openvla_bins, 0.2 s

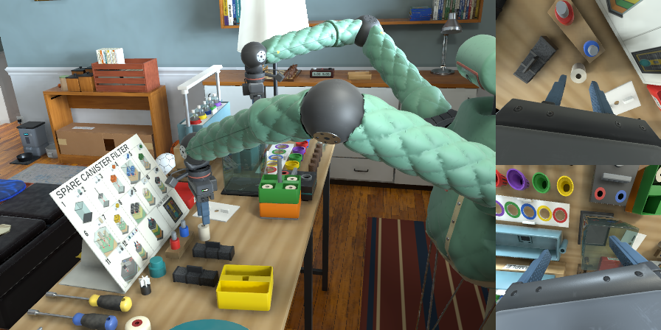R 32 -174 1606, 6 92 39, 7 39 -92, 110. L -128 146 1319, 6 92 39, -34 -35 87, 44. Base. Camera 717, -5 -92 -39

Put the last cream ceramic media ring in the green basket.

128 128 128 128 128 128 255 127 140 132 128 128 128 103 128 128 128
